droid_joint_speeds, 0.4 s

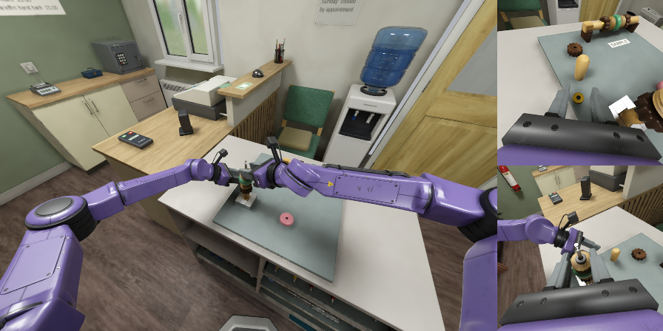R joints 102 41 80 118 41 43 45, 536 32 212, 60 62 -50, 72 -69 -1, 36. L joints 81 44 84 87 105 31 -42, 638 72 65, 42 -70 -57, -86 -51 0, 39. Torso joints 745. Base. Camera 134 6 607, 73 5 -68, 6 -100 0

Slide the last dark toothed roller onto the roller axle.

[-0.02, 0.11, -0.07, -0.10, -0.09, 0.06, 0.04, 0.62, -0.01, -0.01, 0.01, -0.02, 0.02, 0.01, -0.03, 0.59, 0.000, 0.000, 0.000, 0.000]
